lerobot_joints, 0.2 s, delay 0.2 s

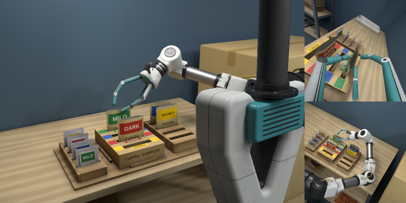R joints 73 37 -59 74 -64 74 -153, 640 8 141, -3 82 -57, 100 3 -2, 39, tips 0 -27 200, 22 13 199, -22 13 199. Torso joints 274. Camera -317 448 538, 81 -49 -33, -52 -85 0
{"j1.pos": 72.9, "j2.pos": 36.9, "j3.pos": -58.7, "j4.pos": 74.3, "j5.pos": -64.0, "j6.pos": 74.1, "j7.pos": -153.5, "grip.pos": 22, "thumb_x.pos": 0.0, "thumb_y.pos": -26.5, "thumb_z.pos": 199.5, "index_x.pos": 22.0, "index_y.pos": 13.0, "index_z.pos": 199.2, "middle_x.pos": -21.8, "middle_y.pos": 13.3, "middle_z.pos": 199.0, "t1.pos": 274.3}

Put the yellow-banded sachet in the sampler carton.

{"j1.pos": 72.3, "j2.pos": 47.0, "j3.pos": -54.6, "j4.pos": 79.1, "j5.pos": -59.5, "j6.pos": 79.1, "j7.pos": -154.2, "grip.pos": 23, "thumb_x.pos": 0.0, "thumb_y.pos": -26.6, "thumb_z.pos": 200.0, "index_x.pos": 22.1, "index_y.pos": 13.1, "index_z.pos": 199.3, "middle_x.pos": -22.8, "middle_y.pos": 13.3, "middle_z.pos": 199.0, "t1.pos": 274.6}
